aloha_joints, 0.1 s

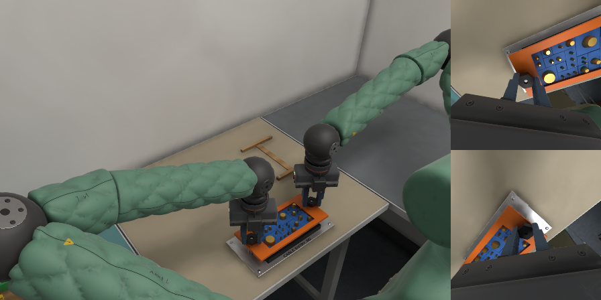R joints 119 45 -110 141 -76 76 -54, 465 -114 868, -1 0 -100, -57 -82 0, 27. L joints 126 41 -116 141 106 -69 56, 465 102 870, 0 0 -100, -57 -82 0, 27. Torso joints 457. Camera -22 534 1653, 64 -47 -61, -60 -80 -1
[2.206, 0.716, -2.032, 2.465, 1.855, -1.211, 0.977, 0.25, 2.080, 0.788, -1.912, 2.469, -1.320, 1.319, -0.944, 0.25, 0.457]

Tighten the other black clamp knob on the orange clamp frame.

[2.165, 0.730, -1.988, 2.464, 1.844, -1.244, 0.501, 0.00, 2.118, 0.777, -1.950, 2.468, -1.310, 1.287, -0.465, 0.00, 0.457]
